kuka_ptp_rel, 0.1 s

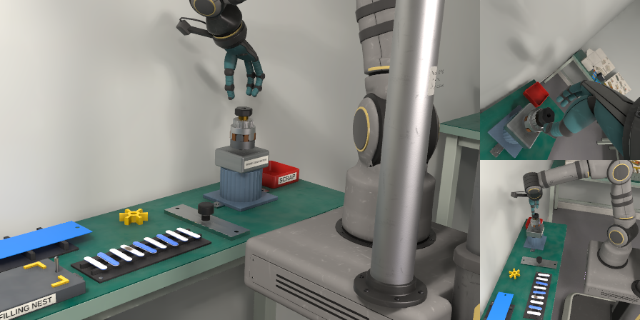R joints 33 15 42 99 -49 77 106, 472 -78 1022, -1 0 -100, 11 -99 0, 46, tips 13 10 104, 18 68 105, 3 68 105. Torso joints 519. Base. Camera -483 821 1264, 70 -66 -28, -68 -73 3

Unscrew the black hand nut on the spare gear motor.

PTP_REL {A1 -1.09, A2 1.80, A3 -0.69, A4 -0.08, A5 -0.83, A6 0.92, A7 3.45}
GRIP(42.5)
SET_thumb({thumb_x -0.1, thumb_y 3.8, thumb_z -0.3})
SET_index({index_x 0.0, index_y -2.0, index_z 0.0})
SET_middle({middle_x 0.0, middle_y -1.1, middle_z 0.0})
